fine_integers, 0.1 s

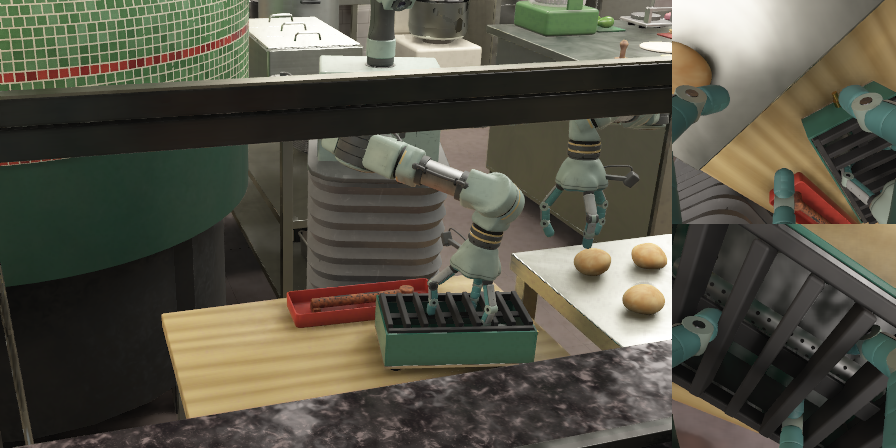R 519 140 79, 2 -21 -98, -6 98 -21, 77, tips 0 -54 146, 31 28 145, -33 29 145. L 431 369 211, 11 3 -99, 99 7 11, 88, tips 0 52 146, 45 -26 147, -45 -26 147. Base. Camera 1940 -129 862, -92 2 -39, 1 100 2
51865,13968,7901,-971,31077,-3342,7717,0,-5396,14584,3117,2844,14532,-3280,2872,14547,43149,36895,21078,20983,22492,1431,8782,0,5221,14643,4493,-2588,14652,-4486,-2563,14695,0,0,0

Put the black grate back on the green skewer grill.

51801,13960,7804,-972,31071,-3355,6095,0,-2026,13927,68,595,13132,-80,523,13148,43092,36882,21108,20988,22494,1446,8834,0,5276,14638,4460,-2573,14647,-4453,-2549,14691,-2,3,3
